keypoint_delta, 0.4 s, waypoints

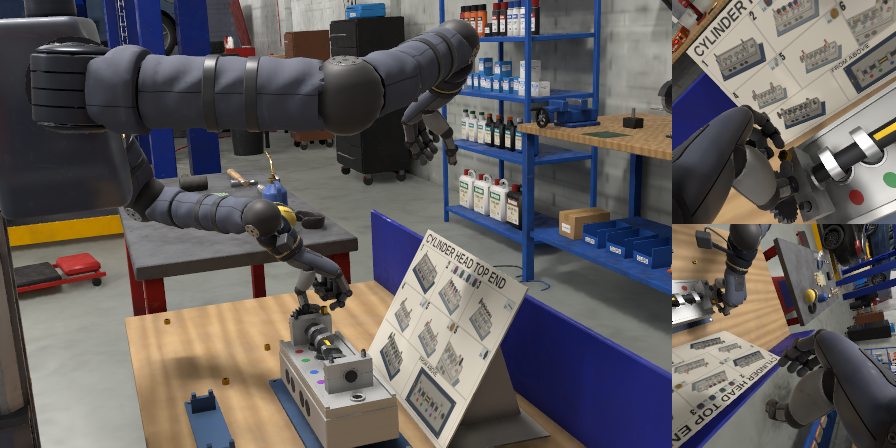R 161 218 1348, 32 92 23, -66 4 75, 44, tips 15 17 124, 21 76 126, 4 76 125, -12 77 122, -27 78 110. L -50 524 1452, 0 100 -1, -96 0 -28, 7, tips 18 -31 107, 18 -63 108, 7 -44 74, -10 -40 66, -22 -39 59. Base. Camera 1452, -1 23 97, 100 5 0

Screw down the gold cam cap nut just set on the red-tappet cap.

R500500500497500503503500497t500500500i500501500m500501500r500499500l500500500 L497501498515500490485500515t500501500i500503500m500500500r500500500l500500500 B500500500
